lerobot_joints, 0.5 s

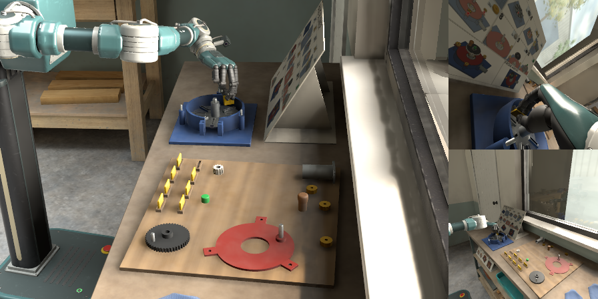R joints 87 -9 -104 76 41 -115 109, 570 99 65, 20 -41 -89, 79 -46 40, 0, tips 15 40 124, 24 54 126, 6 55 125, -10 43 56, -22 42 51. Torso joints 601. Base. Camera 1097 -1705 906, -25 84 -47, 96 27 -3
{"j1.pos": 87.2, "j2.pos": -9.1, "j3.pos": -104.4, "j4.pos": 76.3, "j5.pos": 41.4, "j6.pos": -115.1, "j7.pos": 108.7, "grip.pos": 0, "thumb_x.pos": 14.9, "thumb_y.pos": 39.9, "thumb_z.pos": 124.3, "index_x.pos": 23.7, "index_y.pos": 54.5, "index_z.pos": 125.8, "middle_x.pos": 5.9, "middle_y.pos": 55.0, "middle_z.pos": 125.4, "ring_x.pos": -10.2, "ring_y.pos": 42.6, "ring_z.pos": 55.5, "little_x.pos": -22.1, "little_y.pos": 42.3, "little_z.pos": 50.6, "t1.pos": 601.1, "forward.pos": 0.0, "left.pos": 0.0, "turn_left.pos": 0.0}

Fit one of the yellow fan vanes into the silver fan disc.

{"j1.pos": 87.2, "j2.pos": -8.8, "j3.pos": -104.3, "j4.pos": 76.9, "j5.pos": 41.4, "j6.pos": -115.2, "j7.pos": 108.8, "grip.pos": 0, "thumb_x.pos": 15.9, "thumb_y.pos": 47.9, "thumb_z.pos": 121.3, "index_x.pos": 22.4, "index_y.pos": 49.6, "index_z.pos": 123.9, "middle_x.pos": 6.3, "middle_y.pos": 51.9, "middle_z.pos": 123.6, "ring_x.pos": -10.5, "ring_y.pos": 42.0, "ring_z.pos": 55.9, "little_x.pos": -21.7, "little_y.pos": 42.3, "little_z.pos": 50.5, "t1.pos": 601.1, "forward.pos": 0.0, "left.pos": 0.0, "turn_left.pos": 0.0}
